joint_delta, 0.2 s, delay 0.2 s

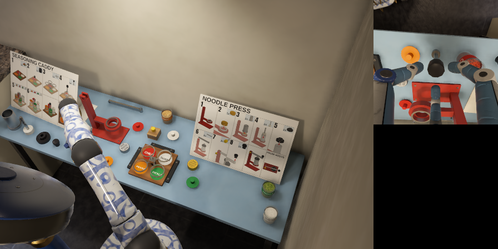R joints -45 55 -12 59 10 67 -14, 531 383 880, 0 0 -100, 66 75 0, 48, tips 0 -32 146, 28 16 146, -28 16 146. Torso joints 496. Base. Camera -314 -253 2195, 60 13 -79, 14 -99 -5

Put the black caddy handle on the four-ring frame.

R501516504511501471499499t500500500i500500500m500500500
